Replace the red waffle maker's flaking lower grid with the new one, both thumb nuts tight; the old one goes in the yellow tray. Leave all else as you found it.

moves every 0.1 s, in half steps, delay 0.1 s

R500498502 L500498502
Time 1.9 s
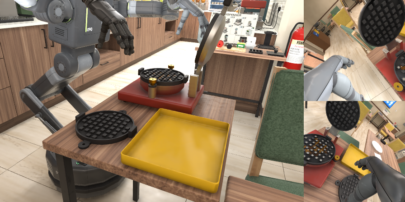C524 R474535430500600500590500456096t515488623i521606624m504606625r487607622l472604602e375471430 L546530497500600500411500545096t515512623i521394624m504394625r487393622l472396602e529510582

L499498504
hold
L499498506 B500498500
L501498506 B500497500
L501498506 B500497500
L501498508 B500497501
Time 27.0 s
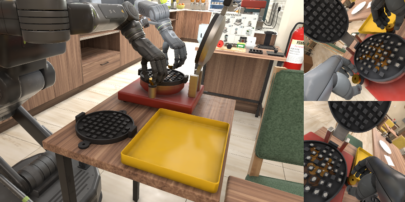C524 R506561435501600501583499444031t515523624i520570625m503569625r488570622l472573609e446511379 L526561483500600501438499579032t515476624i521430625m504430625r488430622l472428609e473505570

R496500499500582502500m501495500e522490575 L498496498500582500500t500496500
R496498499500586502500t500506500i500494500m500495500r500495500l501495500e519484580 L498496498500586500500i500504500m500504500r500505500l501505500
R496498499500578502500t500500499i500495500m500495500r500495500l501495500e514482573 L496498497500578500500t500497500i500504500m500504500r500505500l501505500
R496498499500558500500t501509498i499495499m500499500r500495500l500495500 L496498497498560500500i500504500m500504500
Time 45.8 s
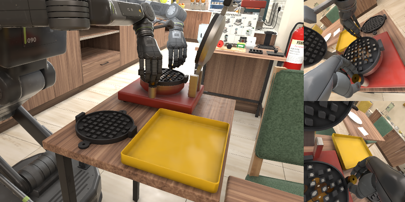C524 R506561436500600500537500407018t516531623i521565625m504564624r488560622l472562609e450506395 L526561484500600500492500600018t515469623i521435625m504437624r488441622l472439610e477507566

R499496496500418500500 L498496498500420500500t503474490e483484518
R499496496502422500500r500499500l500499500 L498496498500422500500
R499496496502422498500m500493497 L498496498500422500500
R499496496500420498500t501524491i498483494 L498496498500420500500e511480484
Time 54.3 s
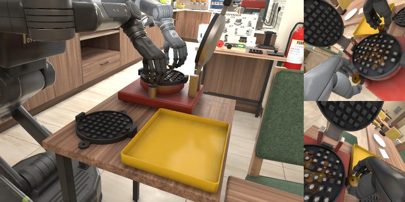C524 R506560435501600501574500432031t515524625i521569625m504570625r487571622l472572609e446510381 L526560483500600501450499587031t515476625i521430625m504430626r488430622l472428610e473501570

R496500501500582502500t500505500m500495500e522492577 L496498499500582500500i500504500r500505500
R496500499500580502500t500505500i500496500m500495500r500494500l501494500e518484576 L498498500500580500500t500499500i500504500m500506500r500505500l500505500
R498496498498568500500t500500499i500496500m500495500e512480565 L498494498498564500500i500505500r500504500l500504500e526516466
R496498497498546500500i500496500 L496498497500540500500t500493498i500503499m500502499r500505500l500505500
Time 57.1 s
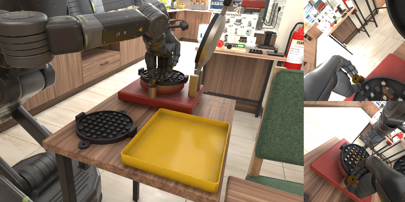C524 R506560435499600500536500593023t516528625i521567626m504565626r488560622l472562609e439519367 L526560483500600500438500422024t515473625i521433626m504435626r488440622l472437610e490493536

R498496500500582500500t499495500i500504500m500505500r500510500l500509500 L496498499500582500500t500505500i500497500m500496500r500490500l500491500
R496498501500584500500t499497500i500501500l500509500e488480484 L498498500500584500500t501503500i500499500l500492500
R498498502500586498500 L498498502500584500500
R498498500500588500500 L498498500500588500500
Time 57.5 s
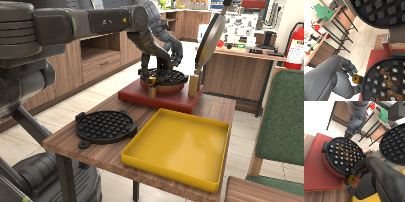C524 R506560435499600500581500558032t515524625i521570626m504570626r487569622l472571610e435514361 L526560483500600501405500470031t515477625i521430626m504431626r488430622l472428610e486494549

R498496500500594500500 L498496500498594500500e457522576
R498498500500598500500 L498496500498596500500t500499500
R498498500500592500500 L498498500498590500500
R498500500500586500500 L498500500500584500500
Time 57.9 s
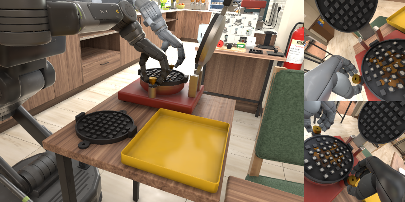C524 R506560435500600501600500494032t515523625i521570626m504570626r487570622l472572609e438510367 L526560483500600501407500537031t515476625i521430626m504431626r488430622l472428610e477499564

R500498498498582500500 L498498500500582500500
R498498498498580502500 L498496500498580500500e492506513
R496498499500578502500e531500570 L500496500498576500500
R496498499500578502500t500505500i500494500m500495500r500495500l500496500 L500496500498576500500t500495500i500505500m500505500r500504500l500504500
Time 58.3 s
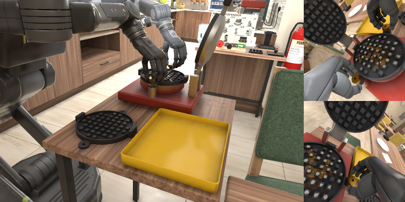C524 R506560435501600501580500439032t515523625i521570626m504570626r487570622l472572609e445510379 L526560483500600501443499582030t515476625i521430626m504431626r488430622l472428610e473502570

R496498499500580502500t500506500i500493500m500494500r500494500l500495500e524496577 L498496498498580500500t500494500i500506500m500506500r500506500l500505500e521532481
R496500501500582502500t500506500i500493500m500494500r500494500l500495500e520490578 L498496498500584500500t500494500i500506500m500506500l500505500e529544470
R496498499498576500500t500503499i500497499m500499499r500494500l500493500e515486571 L496498497500574500500t500498499i500502499m500501499r500507500l500507500
R496498499498564500500t502514496i499492497m500497498r500495500l500494500e510488560 L496498497500554500500t500487496i500507497m500502498
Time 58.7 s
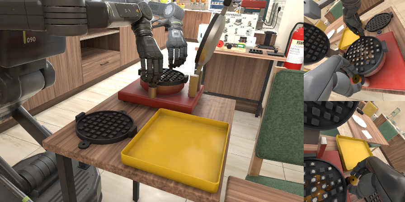C524 R506560435501600500532500405022t514527625i521564626m504565626r487564622l472567610e450509394 L526560483500600500498500600022t516472625i521434626m504436626r488435622l472433610e477507566

Rt503525491i499487495m500494497 Lt501476492i500513496m500505498
R496496497500490500500t503522493m500495498 L498496500500494500500t502470488i499516495m500507497
R496496497500452500500t503520494m500494498r500499500l500498500 L498496498500462500500i499516495
R496496497500428500500t503522492i499485495 L498496498500432498500t502471488i499517494m500508497r500502500l501502500
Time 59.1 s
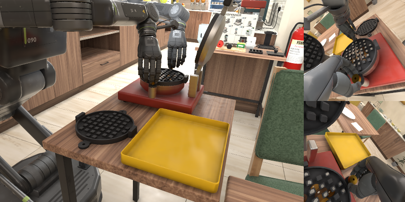C524 R506560436501600500521499402019t515530624i521564625m504564625r487560622l472562610e451508400 L526560484500600500508500600018t516469624i521435625m504437625r488440622l472438610e480509563

R496496497500416500500t503527490i499482494m501493498 L498496498500418498500i499518494
R498496498502414500500t502528488m501493497 L498496498500416498500m501508497
R499496496502416500500 L498496498500418500500t501473489i499517494
R499496496500418500500t501527489 L498496498500420500500t501475490
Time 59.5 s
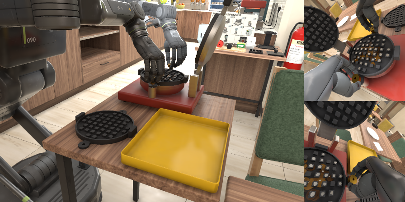C524 R506560436500600500572500430018t516531624i521564626m504563625r487559622l472560610e448505386 L526560483500600501452500588018t516469624i521435625m504437625r488442622l473440610e474507570

R501496496500418498500t501526490e468496432 L498496498500418500500t501476491i499516495e506478491
R501496496500416498500t501525491i499483494m500494498 L500496498500416500500i499515495m500507497
R499496496500412498500t501523492i499485495m500495498 L500496498500412498500t502477492
R501496496500406500500t500521492i499486495e465512442 L500496498500408498500t502478492e536482451
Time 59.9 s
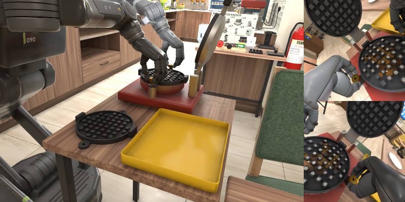C524 R506560436500600500599500483018t516530624i521564626m504563625r487559622l472560610e442505372 L526560483500600500411500546018t515469624i521435625m504437625r488442622l473440610e475504569

R501496496502402500500t500520493 L500496498500404500500i500514496
R501496496502406498500t500519494i499487496m501496499 L500496500500406500500
R500496498502412498500t500521493i499486496 L498498500502412500500e543488424
R500496498502416498500t500522492i499485495m500495498 L498498500502418500500
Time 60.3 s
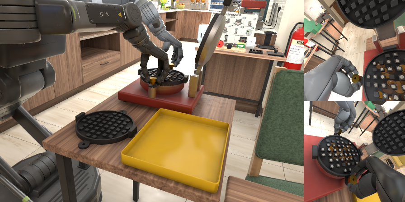C524 R506560435499600500587501549019t516530624i521564626m504563625r487559622l472560610e435509362 L526560483500600499402500480018t516469624i522436626m504437625r488442622l473440610e483501557

R500496498502416498500 L498498500502418502500t501479493m501507498e532488426
R500496498502416498500 L498498500502418502500
R500496498502424498500 L498498500502424502500e521484432
R500498500502436498500 L496500499502436502500t502481494i498513496e511470445
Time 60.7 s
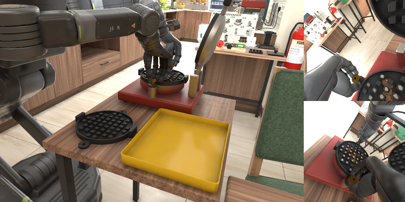C524 R506560435498600500545501589018t514531624i522564626m504564625r487559622l472560610e437515364 L526560483500600500430500429018t515469624i522436626m504436625r488442622l473440610e490499542

R498496500501456496500t502517495i499488496m501495498e518518529 L496496499502456500500t501489497i499507498m500504498e505470458
R498494500500478498500t502514496i499490497m501496498 L496494499500480500500t500499500i500501500m500501500
R500494500t501511497i499491497 L498494502500494500500t500499500i501500500m500501500
R500490500t501508498i499493498m500497499 L498490500m500501500
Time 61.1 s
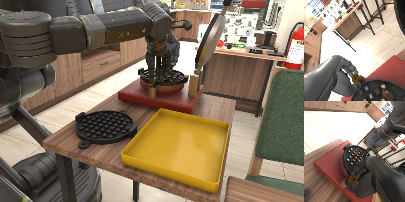C524 R506560435499600500520500598019t514530624i522564626m504564625r487559622l472560610e440519369 L526560483500600500451500413021t515471624i522435626m504436626r488442622l473440610e491494534

R498490500500500498500t501506499i499494499m500498500 L496492499m500501500
Rt501508498i499493498m500498499
Rt501507498i499494498 L498496500m500501499
Lt500497499i500502500
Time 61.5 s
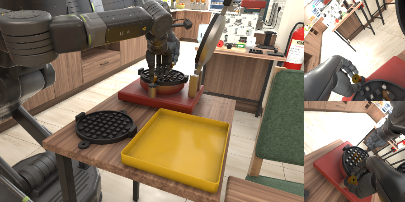C524 R506559435499600500520500598020t514529624i521563626m504564625r487559622l472560610e440519369 L526559483500600500451500413022t515472625i522434626m504436626r488442622l473440610e491494534

hold
Rt501510497i500493498 Lt500496499i499503499m500502499
Rt501512497i500492498
R498494500500504500500t502513497m500497499 L496492499500506500500
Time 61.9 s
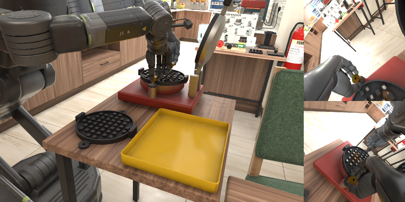C524 R506559435499600500520500598020t514529624i521563625m504564625r487559622l472560610e440519369 L526559483500600500451500413021t515471624i522435626m504436625r488442622l473440610e491494534

R498484500500514500500t502514497i499491497m500496499r500499500 L496484499500514500500t500494499i499505499r500499500l500499500
R494478501500524500500t502513497i499490497 L492476501500524500500t501489497i499507498m500502499r500500499l500500499
R483478505500530500500t501511497 L483476503500532500500t502483495i499510497m501504499
R476484510500534498500i499491498m501497499 L475484506500536500500t502483495i499511497
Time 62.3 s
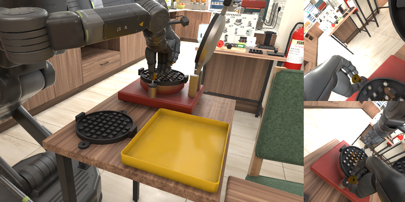C524 R506556436499600500532500595019t515529624i521564626m504564625r488558622l472560610e439517367 L525556483500600500440500420020t515470624i521435626m504436625r488442621l473440609e490493536

R471492514500536498500t501510498i499492498e489492482 L468494507500538500500r500500501e486492538
R467502515500538500500e482476475 L464502508500538500500t501485496i499510497m500505498
R465506517500538500500t502511497m500497499 L464504508500538500500t501487496
R465506517500536500500t502510498i499493498 L464506508500538500500t501488496i500509497m500504498
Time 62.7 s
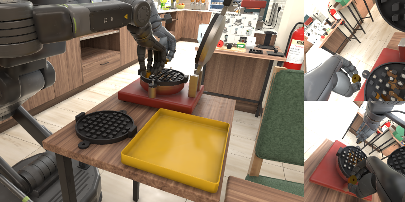C524 R500556439500600500556500583020t514529625i521564626m504564625r488558622l472560610e435513362 L519556485500600500421500439019t515469624i521435626m504436625r488442622l473440609e487491545

R467504517500538500500t501507498i499494498m500498499 L464504508500538500500t501489497i500508498
R467504517502538500500t501506498 L464504510500538500500m500503499
R467504517502538500500t501505499i500495499 L466504511500538500500t501486496i499509498m500504499e475504545
R467504515500538500500t501507498i500494498e503480507 L464504508500538500500i499510497
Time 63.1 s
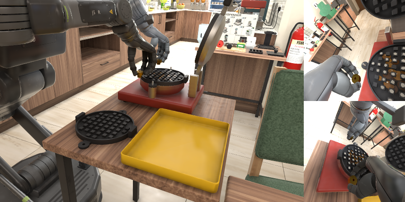C524 R493557443500600501576499565020t515528624i521563626m504563625r488558622l472560610e433509359 L512557487500600500407500464019t515470624i522435626m504436625r488442622l473440609e483494554

R467506515500538502500t501512497i500492498 L464504508500538500500e473512544
R469504517500538500500t501513497 L466504509500538500500t501488496i500509497e472522548
R467516517500536502500t501514496i499492497m500497499 L466514509500538500500t501488497
R473518514500532500500t502512497i499491497 L470518507500532500500i499508498
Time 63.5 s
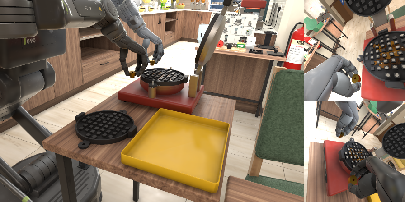C524 R487559446500600501591500542019t515529624i521564626m504564625r488558622l472560610e435506361 L505559489500600501400500491019t515470624i522436626m504436625r488442622l473440609e477496564

R476534510500520500500 L472534508500520500500t501487497i499509498
R483546507500510500500t502513497 L479544503500510500500
R489548502t501509498i499492498m500497499 L488548500
R496542499e501522504 L496544499t500490497i499507498m501503499
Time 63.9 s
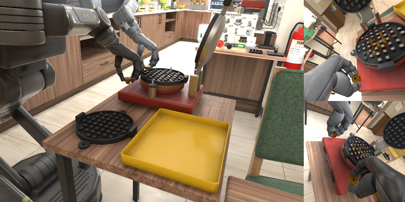C524 R483567448500600501596500529019t515529624i521564626m504564625r488558622l472560610e437510364 L500567491500600501400500505019t515470624i522435626m503436625r488442622l473440609e474501569

R498528500t501508498i500493498m501498499 L498528500t500493498i499506498m501502499
R498514502t501505499i500496499m500499500 L498514500t500496499i500503499m500501499
Rt500501500i500499500m500499500 Lt500499500i501500500m499500500
R498498498t500499500i500501500m500501500r500501500l500501500 Lt501500500i500499500m499499500r500499500l500499500
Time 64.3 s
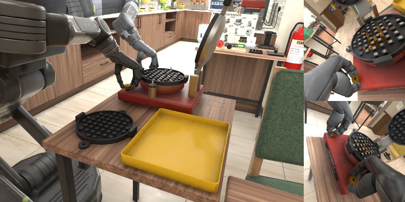C524 R482573449500600501596500529020t515528624i521564626m504564625r488558622l472560610e437513365 L500573491500600501400500505020t514471624i522435626m504436625r488442622l473440609e475503568

Rt500499500i500502500m500502500r500502500l500502500 Lt501501500i500498500m500498500r500498500l500498500
Rt500498500i500502500m500503500r500503500l500503500 Lt500501500i500498500m500498500r500497500l500497500
Rt500498500i500503500m500503500r500503500l500503500 Lt500502500i500497500m500497500r500497500l500497500
Rt500493500i500508500m500508500r500511500l500509500 Lt500507500i500493500m500493500r500489500l500489500
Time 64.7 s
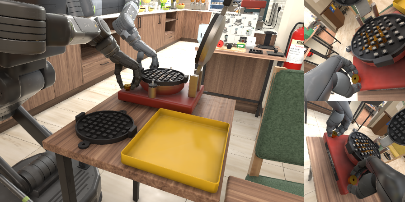C524 R483573448500600501596500529025t515526625i521566626m504566625r487560622l472563610e437514365 L500573491500600501400500505024t515473625i522433626m503434625r488439622l473437609e475503568

Rm500506500r500513500l500510500 Lt500507500r500489500l500488500
Rm500506500l500510500 Li499496500r500490500
Ri500501500m500505501 Lm501498500l500496500
Rm500505501
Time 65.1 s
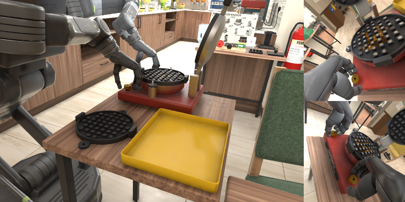C524 R482573448500600501596500529037t515520625i521574626m504571625r487573622l472574610e437514365 L500573491500600501400500505037t515479625i521427626m503427625r488427622l473425609e475503568

Rm500505501
hold
Rm500505500
hold
Rm501505500 L498496500
R502492500 L498492500
R502484500 L498486500
R502472502m500505500 L498476500
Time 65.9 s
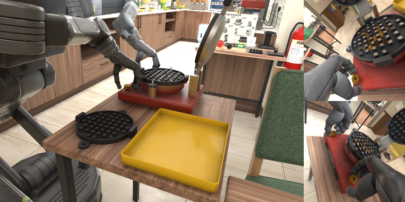C524 R482573448500600501596500529038t515520625i521574626m504573625r487574622l472575610e437514364 L500572491500600501400500505038t515480625i521427626m504426625r488426622l473425609e475503568

R502456502 L498462500
R498444500m500501500 L498446500
R496432499m500497500 L496432497
R496440497e496458499 L496438497
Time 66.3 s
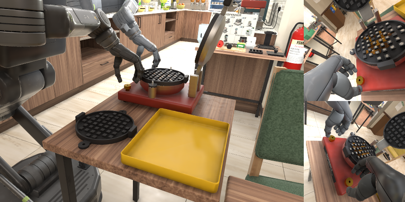C524 R483565449500600501596500529041t515520625i521574626m504577625r487574622l472575610e437509364 L500565491500600500400500505038t515480625i521427626m504426625r488426622l473425609e473501570

R496466499 L496466499e493486503
Rt500501500m500499500 L498490500e498492500
R498498500 Le500496498
hold
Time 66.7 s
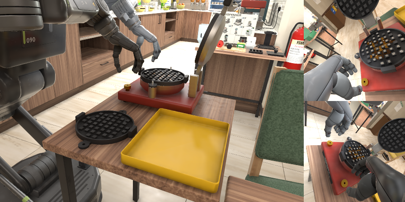C524 R482557448500600501596500529039t515520625i521574626m504574625r487574622l472575610e436504364 L500557491500600500400500505038t515480625i521427626m504426625r488426622l473425609e472498570

hold
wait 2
Lt500503500i499496500m500504499r500501499
Lt500512501i498486501m500516489r500510496l501505500
Lt500523501i496476500m501527471r501527479l503520492
